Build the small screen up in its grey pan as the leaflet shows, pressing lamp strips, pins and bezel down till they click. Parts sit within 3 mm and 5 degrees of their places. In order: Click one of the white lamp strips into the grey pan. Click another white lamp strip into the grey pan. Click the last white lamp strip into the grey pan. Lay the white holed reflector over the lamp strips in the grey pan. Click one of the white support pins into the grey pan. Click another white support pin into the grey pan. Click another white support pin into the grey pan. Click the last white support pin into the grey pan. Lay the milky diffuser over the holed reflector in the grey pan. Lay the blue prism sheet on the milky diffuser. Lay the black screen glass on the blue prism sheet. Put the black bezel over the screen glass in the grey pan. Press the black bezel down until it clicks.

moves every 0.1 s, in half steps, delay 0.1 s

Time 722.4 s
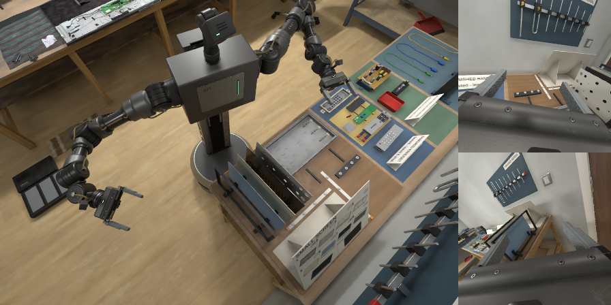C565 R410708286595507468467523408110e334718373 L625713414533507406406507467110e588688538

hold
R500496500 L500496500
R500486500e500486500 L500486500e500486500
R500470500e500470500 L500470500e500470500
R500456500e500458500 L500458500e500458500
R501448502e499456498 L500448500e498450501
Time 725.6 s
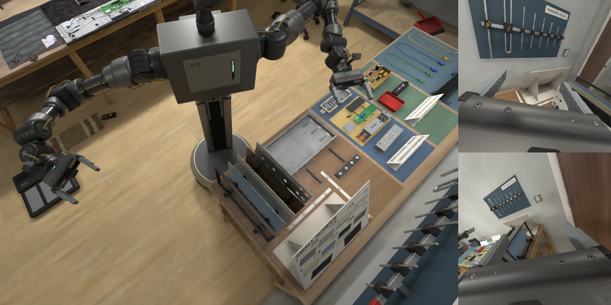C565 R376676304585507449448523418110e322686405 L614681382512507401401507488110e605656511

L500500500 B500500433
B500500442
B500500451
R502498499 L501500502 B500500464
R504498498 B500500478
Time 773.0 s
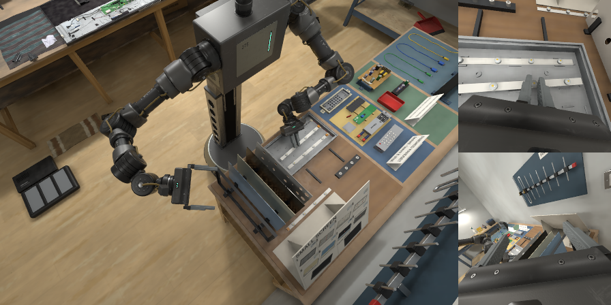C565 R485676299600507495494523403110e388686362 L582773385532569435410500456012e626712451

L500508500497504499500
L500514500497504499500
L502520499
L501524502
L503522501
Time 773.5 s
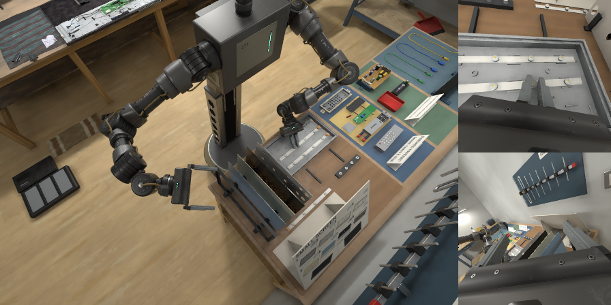C565 R485676299600507495494523403110e388686362 L581775385531568433409500458013e626702442

L503528501
L502532499
L502526499
L502518499
L500506500
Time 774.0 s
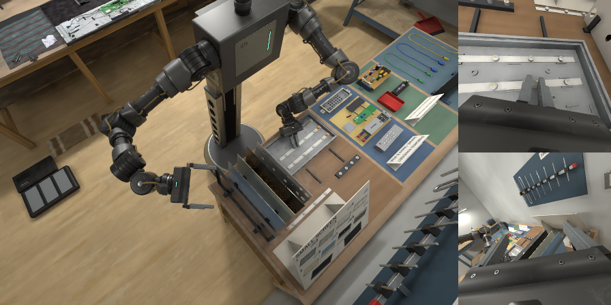C565 R484676300600507495494523403110e388686362 L581776385532566432409500458012e624698438

L502496499
L502494499
hold
hold
hold
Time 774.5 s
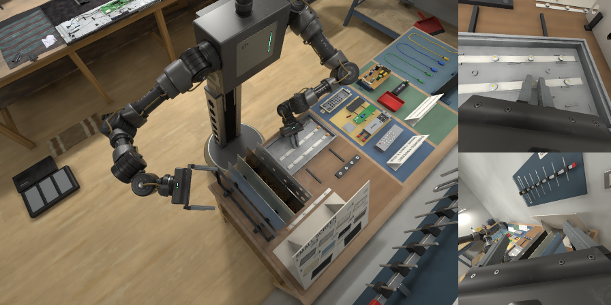C565 R485676299600507495494523403110e388686362 L581776385531569434409500458012e626703442

hold
L501494502
R502500504500500500497
R516504507501502502500
R535510512502506504489 L499496503499500498510
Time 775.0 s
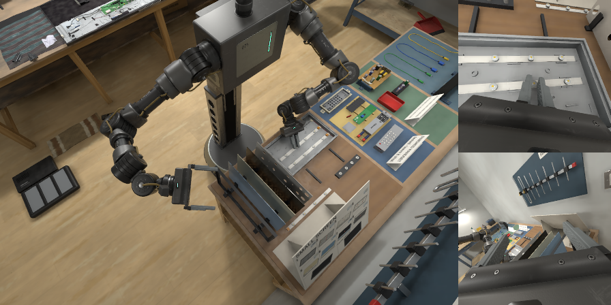C565 R486676299600507495494523403107e389686362 L582775385531569434409500458012e626702442

R564518519503512507500 L499498503
R588524525505516511491 L500496504500500500507
R599528526505518513500 L506472504500502500500
R599530526505518513492 L517446506500504500500
R583524524505516511500 L532446511500506500500
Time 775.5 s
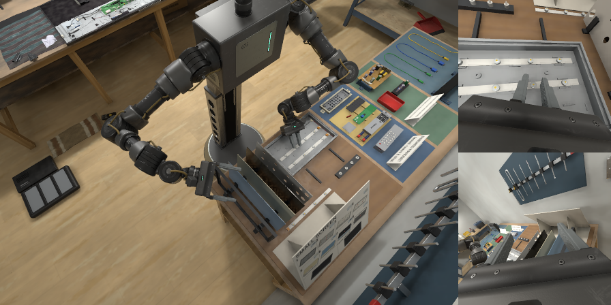C565 R505682304597516484480526405083e391686358 L582771385531568434409501459025e627705446

R563516522503512507500 L539462512500506500500
R552514517505510507500 L539468510500508500500
R548518511505510507491 L536472509500508500500
R552518511503512507500e549546467 L542474509500510500500e555374491
R563520517503512507500e572586464 L548478513502514499500e554386517
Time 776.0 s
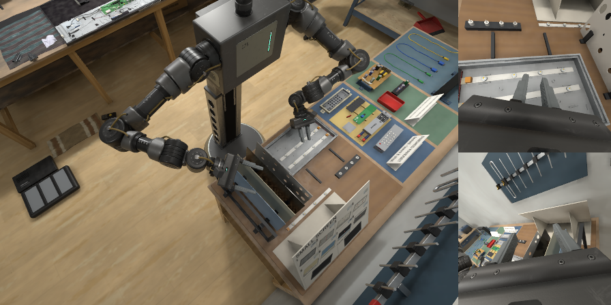C565 R523687309593524473467528410073e399680347 L593761388526568432406501466025e640691454

R571520521504512509492e587580458 L556476516500516500500e551414551
R583524524505514511500 L560478519501520502500e553450587
R596526530505516513491 L563476517501526502500e546472609
R603528531505518513500 L562480516500530500500e539480612
R603528529506518515492 L561486516500532500503e529474598
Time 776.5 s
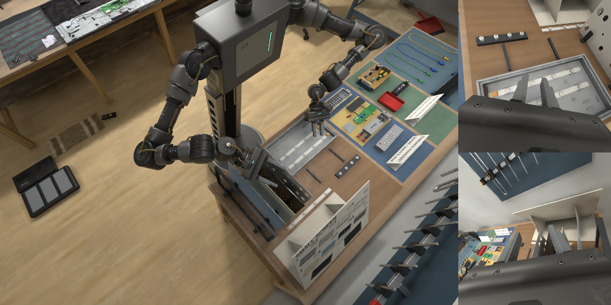C565 R543693315587533464454528415056e421695337 L607755392514569429402501482025e651678469

R600530528506518515500 L552496516500534500500e519476579
R597530527505518513493 L547502513500536500504e514478566
R594536524505520513500e651480479 L543506515500538500500e510478550
R588542520508520514495e637452481 L544506517501540502500e507482543
R580550515508520514500e621436485 L544508517501540502500e502486536
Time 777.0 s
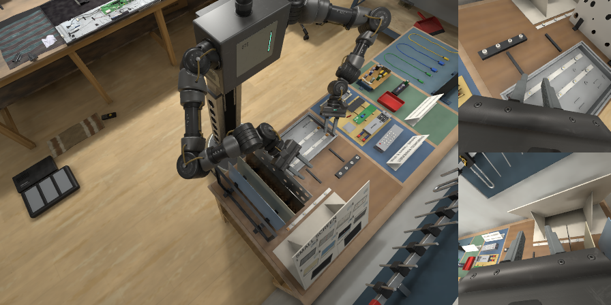C565 R569702322576545452438526426036e462697328 L620755396491569428401501514029e656672489

R568560509507522517497e611436491 L542510518503540501500
R559570502507522517500e604442505 L541508516502540499500
R552578494509524516500e596452513 L541506516502538499503e501494502
R540588488509524518500e585484524 L541508516502538499500
R534596484509524518500e575514534 L544508517500540500504
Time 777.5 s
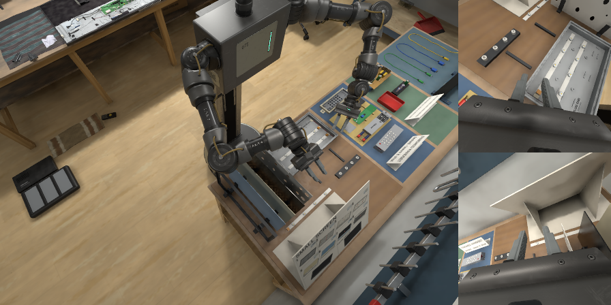C565 R586719322558558442421520442033e490683327 L632757400467570437412501548029e657669494

R527606481509526518500e565532538 L544510517501540502500e498502475
R521610476509526518500 L542508518503538501500e497504467
R518610475510526520500 L540508518502536499500e498504458
R516612476510526520500 L539506516502536499500
R517610478509524518500 L531504513502528499500
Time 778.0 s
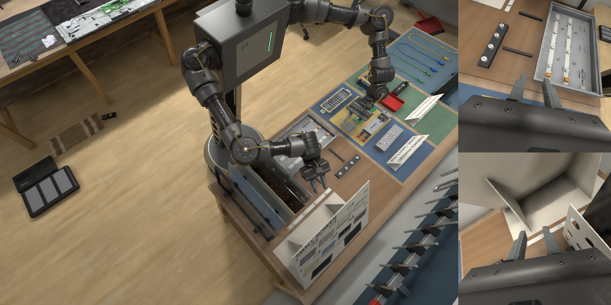C565 R592746316533570437408510463033e508688337 L643760405447571453434500575033e656669487

R516604481509522516500 L520502507500518500500
R512578487507518512500 L509502505500508500500
R508550493506512509500
R502526499
R499512503
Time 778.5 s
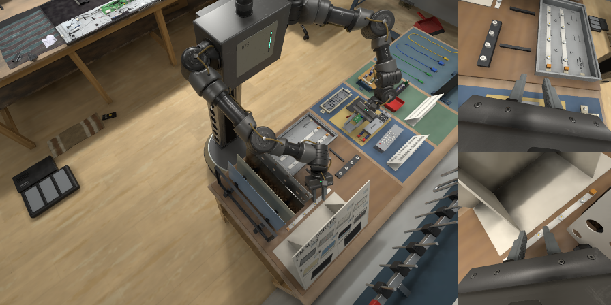C565 R596766312513577437402500479033e524693352 L647760407442571459443500582033e655669480

R498504501500500500500
hold
hold
R499506498500500500497
R500514494
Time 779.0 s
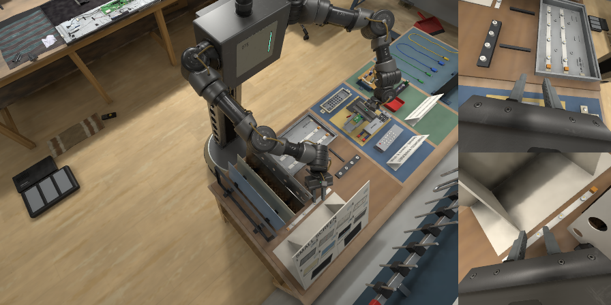C565 R596767311513577437402500479033e524694352 L647760406442571459443500582033e655669480

R499524492
R500530489
R500532489500500500497
R499530492
R498524496500500500497
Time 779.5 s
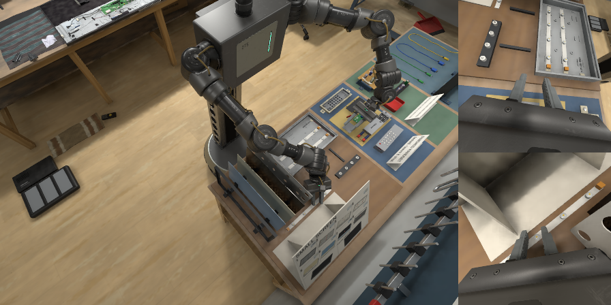C565 R596775309513577437402500480027e526697355 L647760406442571459443500582033e655669480

R499516498
R500508500500498500497
hold
R500502500
R500502500500500500497
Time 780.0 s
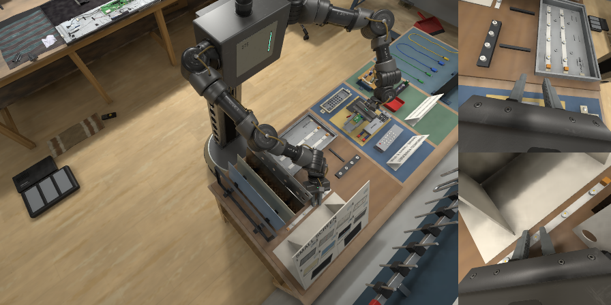C565 R596777309513577437402500479021e526698356 L647760406442571459443500582033e655669480

hold
R500502500500500500497
hold
R500502500502500499497
hold
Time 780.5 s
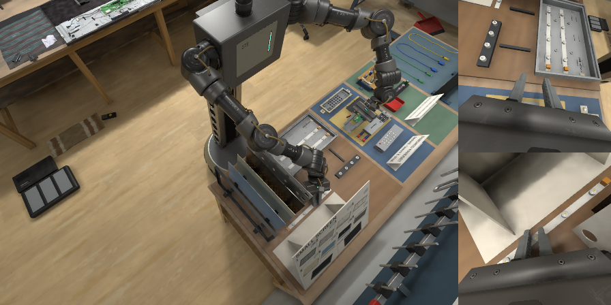C565 R596777309514576437402500479013e526698356 L647760406442571459443500582033e655669480

R500502500500500500497
hold
R499502498500500500497
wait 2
R500488500
R499474503500498500500
R499458509500490500500
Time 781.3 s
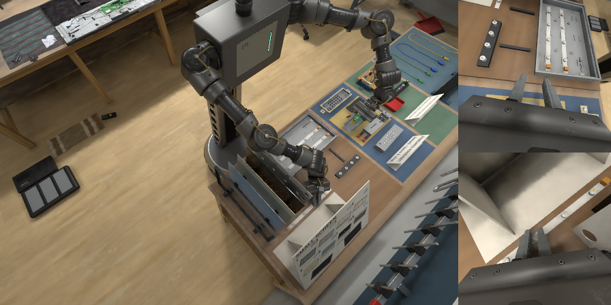C565 R596775309514577437402500479013e525697354 L647760406442571459443500582033e655669480

R499454518500482500500
R498460527500472500500
R498468533500466500500
R496476538500462500500
R497480540500462500500
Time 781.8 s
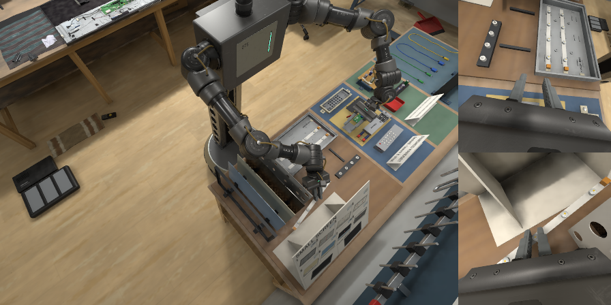C565 R596766314525576441408500461013e517693345 L647760406442571459443500582033e655669480

R499478539500460500500
R499478539501460502500
R497478540503462501500
R497476540502462499500
R497478540500460500500
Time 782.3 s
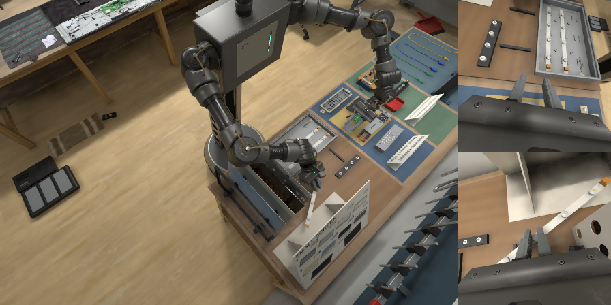C565 R595760325544577453427500431013e506688336 L647760406442571459443500582033e655669480

R497478540500460500500
R497478540500462500500
R495478541500462500500
R496476543500462500500
R495476541502462499500
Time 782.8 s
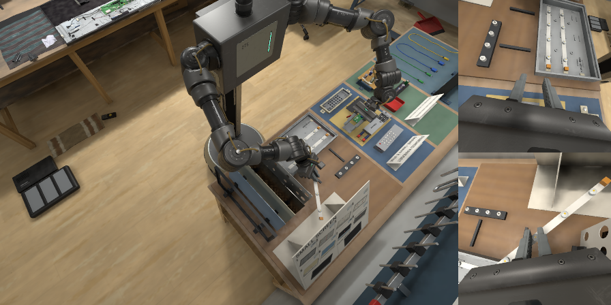C565 R594754335557577471456499410013e498683330 L647760406442571459443500582033e655669480

R494478543502460499500
R493478542500460500500
R492480544500462500500
R491484547500464500500
R490490556500464500500
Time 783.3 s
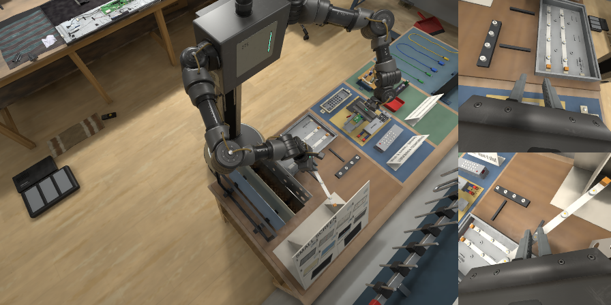C565 R593749347564577493489500401013e492679327 L647760406442571459443500582033e655669480

R490496560500464500500
R489506567502466499500e503498501
R485514573502468499500
R482522583500468500500
R482528587500470500500
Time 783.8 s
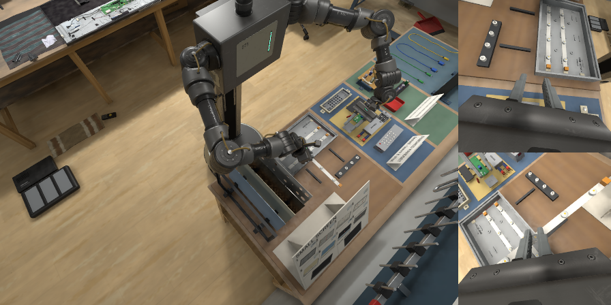C565 R589749365563576515523500403013e492679327 L647760406442571459443500582033e655669480

R480534594500470500500
R478540600500472500500
R478542600500474500500
R479542593500476500500
R486532571502482499500
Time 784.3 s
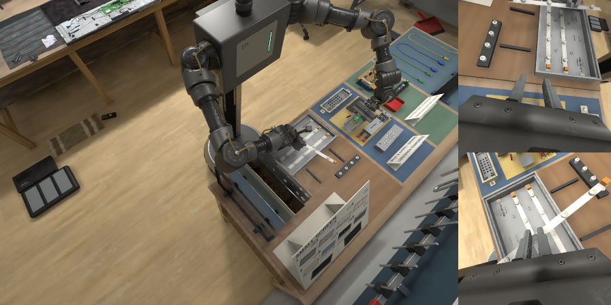C565 R584759390557577530547499412013e498688332 L647760406442571459443500582033e655669480

R490520543500488500500
R493510520
R498502505500498500500
R500500500
hold
